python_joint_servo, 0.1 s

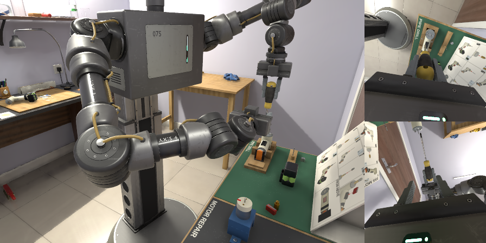R joints 55 24 -71 101 -27 23 55, 443 96 1035, -21 98 -6, -98 -21 0, 54. L joints 123 39 -115 135 -70 16 112, 399 254 1057, 0 0 -100, 95 32 0, 33. Torso joints 763. Base. Camera 744 -547 1291, -65 65 -39, 70 71 1
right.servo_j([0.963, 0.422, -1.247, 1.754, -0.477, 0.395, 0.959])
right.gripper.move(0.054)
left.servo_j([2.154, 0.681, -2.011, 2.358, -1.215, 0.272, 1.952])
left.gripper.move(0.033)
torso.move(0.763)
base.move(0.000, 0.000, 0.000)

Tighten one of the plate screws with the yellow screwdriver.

right.servo_j([0.962, 0.423, -1.248, 1.750, -0.476, 0.400, 0.956])
left.servo_j([2.182, 0.792, -2.056, 2.398, -1.241, 0.258, 1.905])
left.gripper.move(0.023)
torso.move(0.764)
